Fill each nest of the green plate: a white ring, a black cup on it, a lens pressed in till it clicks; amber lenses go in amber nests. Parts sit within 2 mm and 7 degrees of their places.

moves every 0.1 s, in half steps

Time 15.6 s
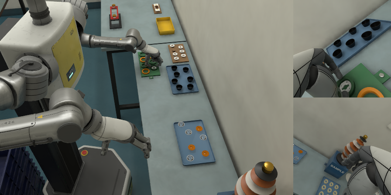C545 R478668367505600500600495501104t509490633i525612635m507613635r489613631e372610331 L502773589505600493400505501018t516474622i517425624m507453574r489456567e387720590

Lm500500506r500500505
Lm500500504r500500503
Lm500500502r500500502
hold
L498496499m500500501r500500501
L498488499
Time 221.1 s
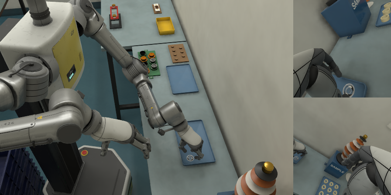C545 R478668366505600500600495501104t509490633i525612635m507613635r489613631e371610331 L539768424504600498420504560025t515478622i517421624m507453580r489457571e478723520

L498508504
L498502504
hold
hold
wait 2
L500498504
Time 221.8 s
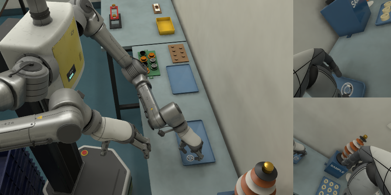C545 R478668366505600500600495501104t509490633i525612635m507613635r489613631e371610331 L540769424504600497420505560025t515478622i517421624m507453580r489457571e477724520

hold
hold
hold
L500516504
L499532506
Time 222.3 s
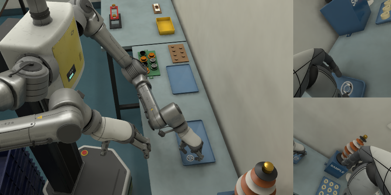C545 R478668366505600500600495501104t509490633i525612635m507613635r489613631e371610331 L540772425504600498420505560025t515478622i517421624m507453580r489457571e477724520

L500532504
L499520502
hold
hold
hold
Lt500496500i500504500
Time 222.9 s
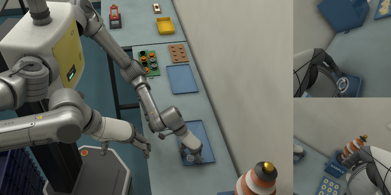C545 R478668366505600500600495501104t509490633i525612635m507613635r489613631e371610331 L540775425504600497420505560024t515478622i517421624m507453580r489457571e475725519

Lt501495500i501506500
Lt501495500
Lt501495500i501506500
Lt501495500i500506500
Lt500499499i500502499
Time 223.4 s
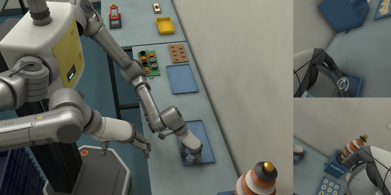C545 R478668366505600500600495501104t509490633i525612635m507613635r489613631e371610331 L540775425504600497420505560015t516472623i518427625m507453580r489457571e475725519

Lt500497499i500503498m500500498r500500498
Lm500500497r500500497
L499496502t500496499i500504499m500500496r500500497
L499490502m500500497r500500497
L498482504m500500497r500499498
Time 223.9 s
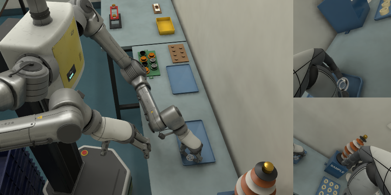C545 R478668366505600500600495501104t509490633i525612635m507613635r489613631e371610331 L540774425504600497420505560016t516472622i518428624m507453576r489457567e476725520

L498474504
L499476502
L499486502
hold
hold
L499490502t500495500i501504499m500500499r500500499
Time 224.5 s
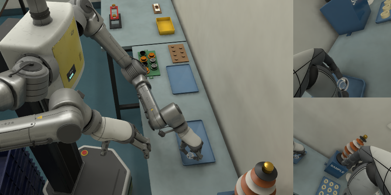C545 R478668366505600500600495501104t509490633i525612635m507613635r489613631e371610331 L540771425504600497420505560015t516472622i518428624m507453574r489456566e476724520

L497480505t500495499r500500498
L493472517t500495499i501505498m500500498r500499498
L489468533500498500500t500495499
L483468552500496500500t500496499e498506546
L478472570500494500500e492510561
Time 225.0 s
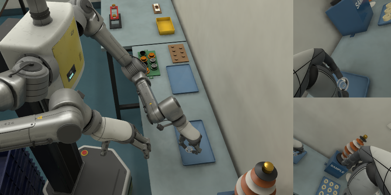C545 R478668366505600500600495501104t509490633i525612635m507613635r489613631e371610331 L538764431505600497419505559015t516472622i518428624m507453572r489455564e476725526

L473476588500492500500e481514574
L469478599499492502500e471516582
L465484606499492502500e465514586
L466488609502490501500e460512587
L465490611502488501500e456508585
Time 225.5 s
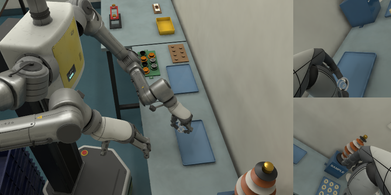C545 R478668366505600500600495501104t509490633i525612635m507613635r489613631e371610331 L531760456505600497415506552015t516472622i518428623m507453572r489455564e468729548

L465492611502488501500e452504585
L465494611502488501500e447500585
L465496611502488501500e445496584
L465496611502486501500e442492582
L465498611502486501500e437486582
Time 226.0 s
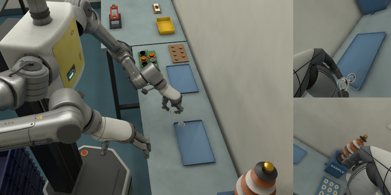C545 R478668366505600500600495501104t509490633i525612635m507613635r489613631e371610331 L522758484505600498410506542015t516472622i518428623m507453572r489455564e454729571

L465498611499486502500e434480580
L465500611499486502500e431476581
L465500611502486501500e430470578
L465500611502486501500e428464575
L465500611500486500500e425458571
